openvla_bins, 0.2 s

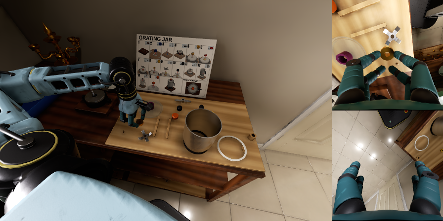R 421 79 125, 0 66 75, -48 -66 58, 112, tips 19 -66 131, 19 66 131, -19 66 131, -19 -66 131. L -125 38 540, 0 66 75, -46 67 -59, 25, tips 19 19 131, 19 -22 131, -19 -12 129, -19 10 128. Base. Head 33 49. Camera 527, 0 -66 -75

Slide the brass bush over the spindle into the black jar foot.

128 128 128 128 128 128 255 128 128 128 128 128 128 128 128 128 128 128 128 92 105 135 129 114 112 22 128 129 129 128 127 128 128 127 128 128 129 129 128 128 128 128 128
